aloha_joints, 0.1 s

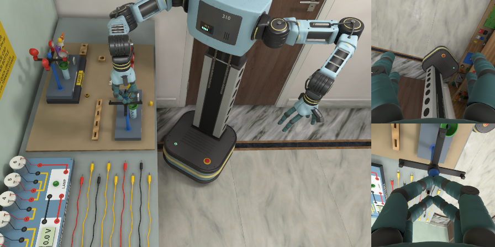R joints 78 24 -58 73 -109 103 82, 580 -128 258, 11 11 -99, -76 65 -1, 0, tips 18 -5 131, 19 7 131, -19 6 130, -19 -6 130. L joints 74 124 -79 130 -85 82 -33, 249 470 194, 0 -1 -100, 76 -64 0, 112, tips 19 66 131, 19 -66 131, -19 -66 131, -19 66 131. Torso joints 774. Base. Camera 1180 408 1139, -56 -26 -79, -51 85 8
[1.297, 2.159, -1.387, 2.276, -1.481, 1.438, -0.575, 1.00, 0.019, 0.066, 0.131, 0.019, -0.066, 0.131, -0.019, -0.066, 0.131, -0.019, 0.066, 0.131, 1.362, 0.419, -1.018, 1.270, -1.898, 1.792, 1.438, 0.00, 0.018, -0.005, 0.131, 0.019, 0.007, 0.131, -0.019, 0.006, 0.130, -0.019, -0.006, 0.130, 0.774, 0.000, 0.000, 0.000]

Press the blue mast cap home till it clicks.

[1.297, 2.155, -1.382, 2.273, -1.478, 1.443, -0.573, 1.00, 0.019, 0.066, 0.131, 0.019, -0.066, 0.131, -0.019, -0.066, 0.131, -0.019, 0.066, 0.131, 1.354, 0.419, -1.018, 1.268, -1.897, 1.783, 1.438, 0.00, 0.018, 0.002, 0.128, 0.019, -0.002, 0.127, -0.019, -0.001, 0.127, -0.019, 0.001, 0.127, 0.773, 0.000, 0.000, 0.000]
